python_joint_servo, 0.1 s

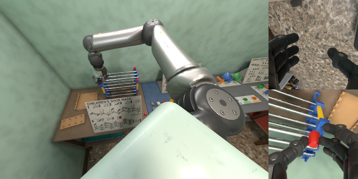R joints 101 32 -107 89 -73 -5 67, 642 -190 1116, 27 -4 -96, 16 99 1, 15, tips 0 -16 145, 23 25 146, 0 16 143, -23 25 146. L joints -7 12 -123 25 -12 -21 -108, -193 315 524, -33 25 -91, 50 -77 -39, 50, tips 0 34 145, 23 -33 147, 0 -33 147, -23 -33 147. Torso joints 896. Base. Head -41 52. Camera 111 -49 1616, 46 -41 -78, -66 -75 0
right.servo_j([1.769, 0.554, -1.862, 1.560, -1.270, -0.083, 1.167])
right.gripper.move(0.015)
right.move_thumb(0.000, -0.016, 0.145)
right.move_index(0.023, 0.025, 0.146)
right.move_middle(0.000, 0.016, 0.143)
right.move_ring(-0.023, 0.025, 0.146)
left.servo_j([-0.130, 0.206, -2.150, 0.444, -0.214, -0.368, -1.879])
left.gripper.move(0.050)
left.move_thumb(0.000, 0.034, 0.145)
left.move_index(0.023, -0.033, 0.147)
left.move_middle(0.000, -0.033, 0.147)
left.move_ring(-0.023, -0.033, 0.147)
torso.move(0.896)
base.move(0.000, 0.000, 0.000)
head.move(-0.722, 0.901)

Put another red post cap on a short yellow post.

right.servo_j([1.753, 0.464, -1.861, 1.454, -1.277, -0.071, 1.207])
right.gripper.move(0.000)
right.move_thumb(0.000, 0.002, 0.137)
right.move_index(0.023, 0.024, 0.147)
right.move_middle(0.000, -0.005, 0.133)
left.servo_j([-0.129, 0.208, -2.151, 0.449, -0.214, -0.373, -1.878])
left.move_thumb(0.000, 0.035, 0.145)
head.move(-0.721, 0.900)
